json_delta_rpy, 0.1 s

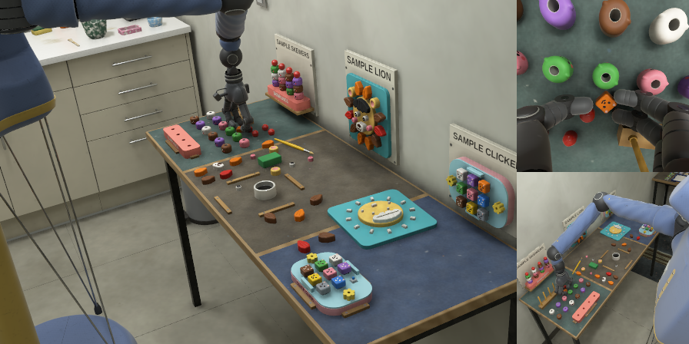R 786 -206 812, 0 0 -100, 26 96 0, 27, tips 0 -25 159, 15 24 160, -15 24 160. Base. Camera -620 -1880 1735, 59 67 -45, 71 -70 -11

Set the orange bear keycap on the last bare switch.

{"arm": {"grip": 0.12}}
